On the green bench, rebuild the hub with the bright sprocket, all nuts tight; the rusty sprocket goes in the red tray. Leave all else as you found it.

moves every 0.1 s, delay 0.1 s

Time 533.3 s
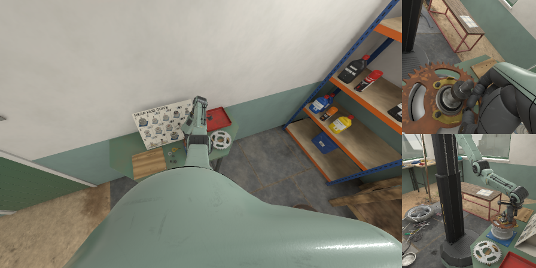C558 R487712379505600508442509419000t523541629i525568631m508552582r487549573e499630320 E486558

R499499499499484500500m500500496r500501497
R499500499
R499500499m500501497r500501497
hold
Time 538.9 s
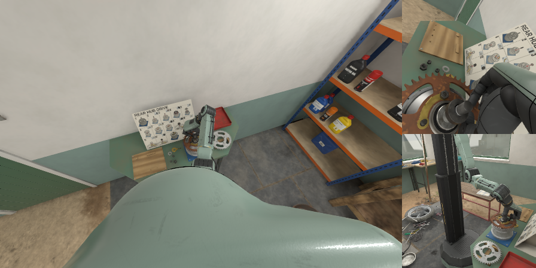C558 R488712380508600500401508510000t522541629i524569631m508552589r487549580e506649297 E486558

R499500500500494500500t500500499i500499500
R499500500500489500500t500504498i500497498m500500499r500500499
R499500499500477500500t501508496i501495496m500500496r500500496
R499500499500464499500t501510495i501493496
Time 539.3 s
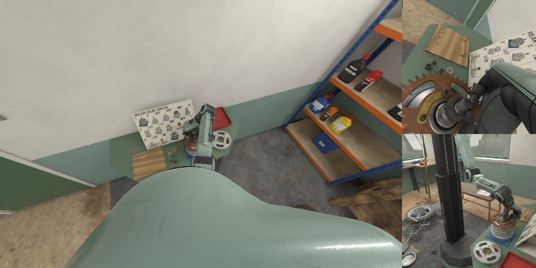C558 R488712380508600502401508490001t522540629i524568630m508552588r487549578e506646302 E486558

R498500499499458499500m500500496r500500496
R498500498499458500500t501511495i502492496m500500496r500500497
R498500498500458500500m500500496r500500497
R498500498500458500500m500500496r500501497
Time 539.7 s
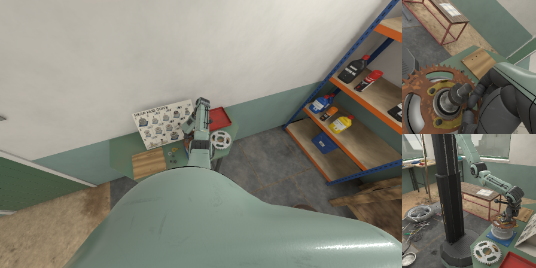C558 R487712379506600507427509433001t523541629i525568630m508552582r487549573e502634316 E486558

R499500498499463500500i501492496m500500496r500501497
R499500498499479499500
Rm500501497r500501497
R499500499
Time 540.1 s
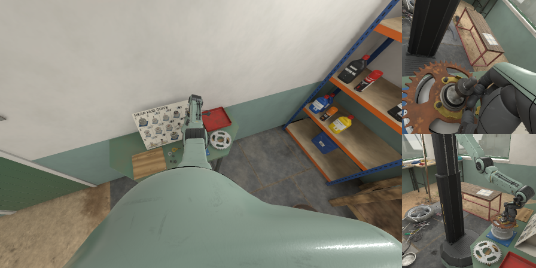C558 R487711379504600508454508412001t523541629i525568630m508553578r487550570e498627322 E486558

hold
Rt500507497i501495497
R499499499t500502499i500499499r500500501
R499497500500506500500t500499500i500501500m500500501
